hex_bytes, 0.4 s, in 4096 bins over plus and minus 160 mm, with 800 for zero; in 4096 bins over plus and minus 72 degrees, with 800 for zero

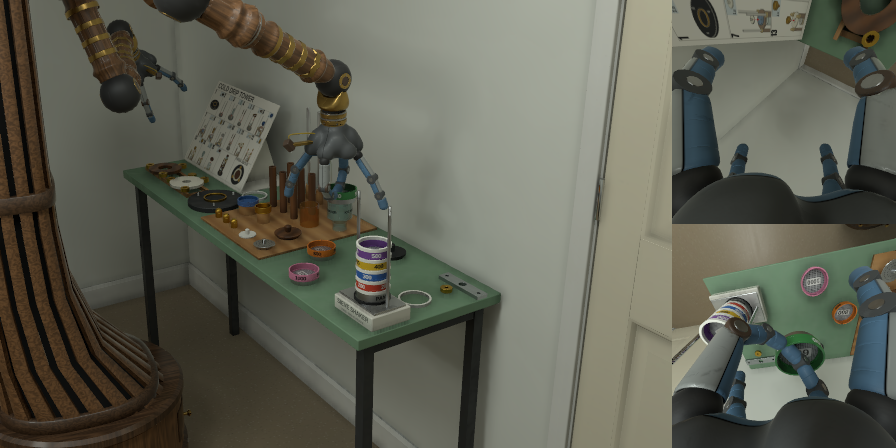R -1 705 1910, 2 100 3, 36 -4 93, 0, tips 0 -8 162, 115 0 177, -1 9 162, -119 0 176. L -618 704 2906, 19 82 54, 12 53 -84, 195, tips 0 110 179, 110 0 179, 0 -110 179, -110 0 179. Base. Camera 951, 0 37 93, 100 0 0

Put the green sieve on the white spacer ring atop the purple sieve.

80846859F7C17F3927FFF800800800800800800800800800800800800800800800800800800000800800800800800800800800800800800800800800800
